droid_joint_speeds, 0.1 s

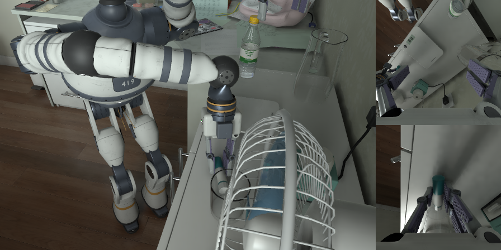R joints 134 -11 67 62 -72 -78 93, 494 67 826, 22 -10 -97, 43 90 0, 24. L joints 169 -23 -77 86 39 -104 -63, 336 352 1087, 0 0 -100, 0 100 0, 120. Torso joints 374. Camera 848 -236 1348, -65 39 -65, 52 86 0

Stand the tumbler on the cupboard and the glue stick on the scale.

[0.09, -0.02, 0.05, -0.03, 0.07, -0.08, -0.03, 0.86, 0.00, 0.00, 0.00, 0.00, 0.00, 0.00, 0.00, 0.00, 0.000]
